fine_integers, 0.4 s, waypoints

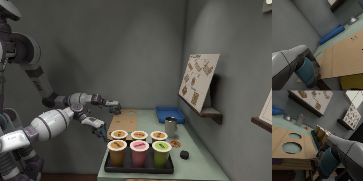R 620 -106 822, 33 -12 -94, 81 -47 34, 0, tips 30 54 100, 24 72 157, 8 54 93. L 688 380 811, 37 23 -90, -85 -30 -43, 0, tips 30 -55 100, 24 -71 156, 8 -55 93. Base. Camera 764 -991 1335, 6 97 -22, 100 -6 2
61956,-10621,82184,24627,14354,3317,0,3023,5438,9983,2384,7153,15672,817,5437,9339,68751,37971,81135,-22309,15513,-2526,0,3009,-5464,10000,2402,-7052,15642,815,-5474,9341,0,0,0

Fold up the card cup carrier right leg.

62379,-8405,82470,24576,14583,3404,0,3085,5411,9960,2652,5392,15161,809,5414,9377,68903,36409,79191,-22421,15899,-2417,0,3025,-5461,10014,2792,-4593,14844,817,-5473,9331,17,12,2
